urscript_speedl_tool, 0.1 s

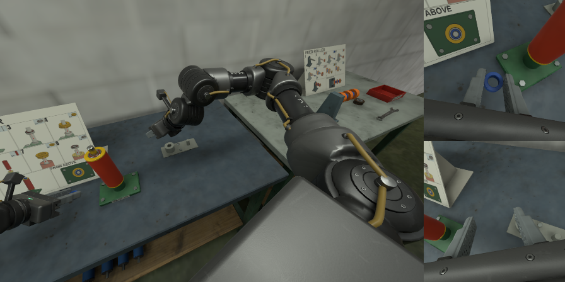R -204 380 458, -65 64 41, 54 0 84, 59. L -460 489 261, 18 66 73, 97 0 -24, 28. Base. Head -39 44. Camera 569, 0 69 72, 100 0 0

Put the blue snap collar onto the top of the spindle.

speedl(in_tool([0.000, 0.000, 0.000, 0.00, 0.00, 0.00]), a=5) # right
rq_move(119) # right
speedl(in_tool([0.197, 0.039, -0.120, -0.06, -0.06, 0.03]), a=5) # left
rq_move(254) # left
set_base([0.000, 0.000, 0.00])
set_head([0.00, 0.00])
